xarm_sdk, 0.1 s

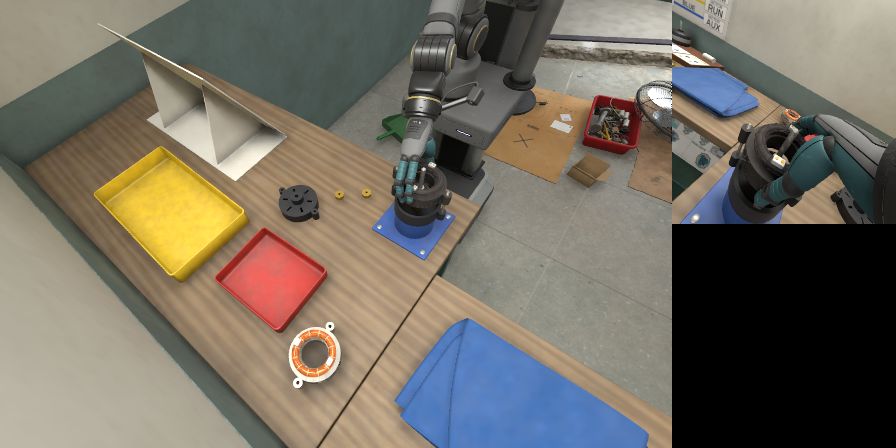R 563 174 932, 18 35 -92, 98 0 19, 81, tips 10 -5 104, 19 91 102, 2 88 106. Base. Camera 935 330 1420, -37 -40 -84, -62 78 -10
arm.set_servo_cartesian([563.1, 174.3, 932.3, 168.4, -19.9, 94.2])
arm.set_gripper_position(850)
arm.move_thumb(10.0, -4.8, 103.9)
arm.move_index(18.8, 91.3, 101.6)
arm.move_middle(2.3, 88.2, 105.8)
base.move(0.0, 0.0, 0.0)

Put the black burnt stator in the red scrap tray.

arm.set_servo_cartesian([563.7, 174.1, 969.9, 168.0, -19.8, 94.2])
arm.set_gripper_position(708)
arm.move_thumb(15.9, 48.8, 94.8)
arm.move_index(17.0, 56.9, 104.1)
arm.move_middle(3.3, 65.6, 105.0)
base.move(-0.1, 0.0, 0.0)
